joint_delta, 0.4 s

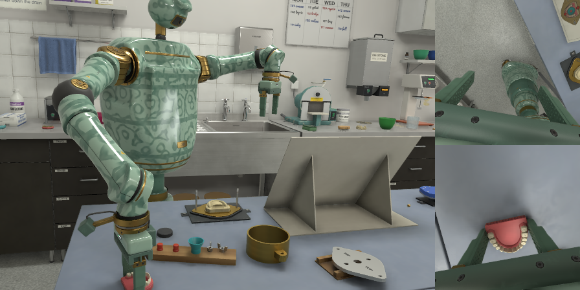R joints 66 61 -94 55 -102 69 -88, 443 -562 12, 1 1 -100, -87 49 -1, 67. L joints 114 56 -103 121 135 -106 97, 384 240 296, 0 0 -100, 0 -100 0, 110. Torso joints 427. Base. Camera 910 -1039 443, -50 84 -20, 86 51 4

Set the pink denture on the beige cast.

R568558491593451566522496 B500500500
